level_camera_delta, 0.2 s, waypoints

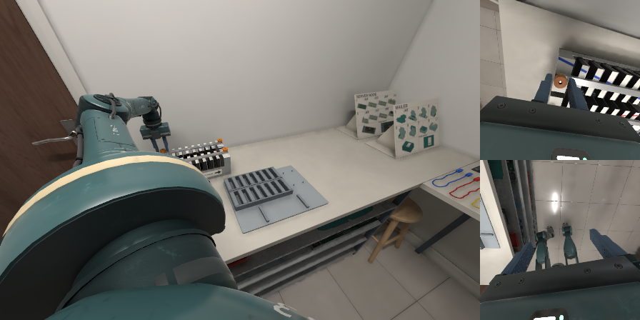R 370 225 29, 0 100 0, 59 0 -81, 110. L -367 404 641, 0 100 0, 93 0 36, 31. Base. Head 54 36. Camera 538, 0 59 81, 100 0 0

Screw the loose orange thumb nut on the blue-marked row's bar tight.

R500500500 L500500500500446500500 B500500500 E499500
